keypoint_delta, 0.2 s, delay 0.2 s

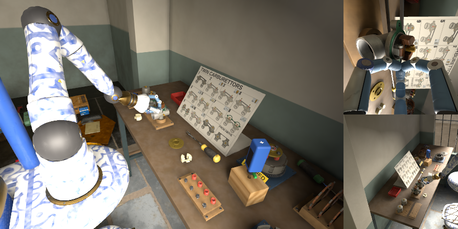R -50 462 815, 76 49 42, 62 -75 -24, 0, tips 0 -7 131, 5 6 132, -4 2 131. Base. Camera 1410, 1 52 85, 100 -2 0

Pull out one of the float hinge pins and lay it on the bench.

R502500497488515504513485495t500519484i477484473m523487474 B500500500
